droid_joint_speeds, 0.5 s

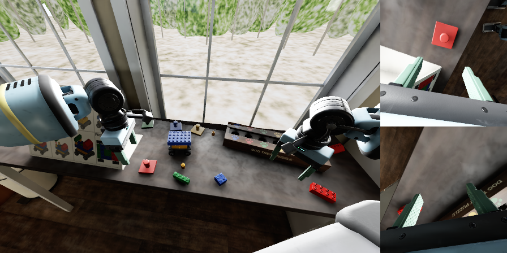R joints 124 85 -99 128 -92 87 -70, 368 -393 887, -1 0 -100, 92 40 -1, 82. L joints 125 25 -97 91 96 -86 -40, 538 104 915, 0 1 -100, -97 26 0, 75. Torso joints 382. Base. Camera 204 -21 1291, 72 -18 -67, -25 -97 0

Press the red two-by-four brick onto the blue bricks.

[0.09, 0.78, -0.14, 0.01, -0.11, 0.02, -1.17, 0.25, -0.01, 0.00, 0.00, -0.01, -0.01, 0.00, 0.00, 0.31, 0.003, 0.000, 0.000, 0.000]
